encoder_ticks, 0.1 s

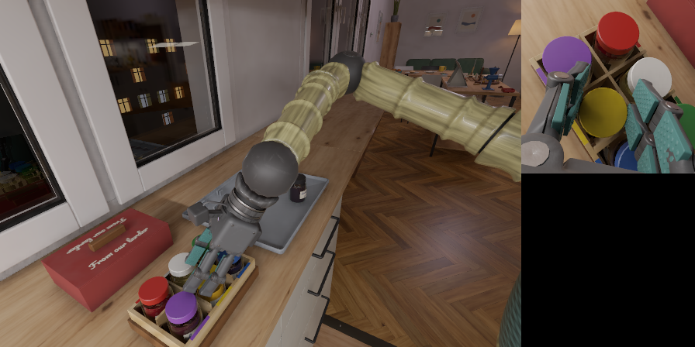R joints 110 31 76 119 71 60 65, 708 76 1002, 50 29 -81, 51 -86 1, 49. Torso joints 581. Base. Camera 486 338 1363, 31 -83 -46, -94 -32 -4
3297,2400,2908,3398,2850,2734,2789,49,581,0,0,2048

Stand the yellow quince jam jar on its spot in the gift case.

3296,2400,2907,3398,2849,2733,2790,64,581,0,0,2048
